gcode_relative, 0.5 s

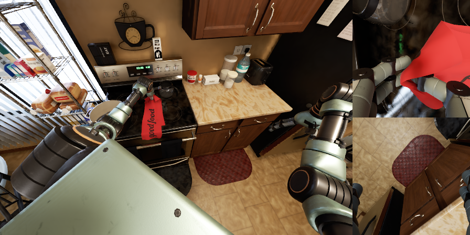R 653 -239 1164, 0 0 -100, 0 100 0, 126, tips 0 -75 146, 12 74 147, -12 74 147. L 592 593 1060, 45 35 -82, -57 -60 -57, 0, tips 0 2 140, 12 -8 145, -12 -8 145. Head 34 50. Camera 110 37 1645, 53 36 -77, 56 -83 0

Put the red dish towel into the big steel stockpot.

T2 G91 G1 X6.0 Y5.4 Z47.9 A0.2 B-1.2 C-0.5 S0.0
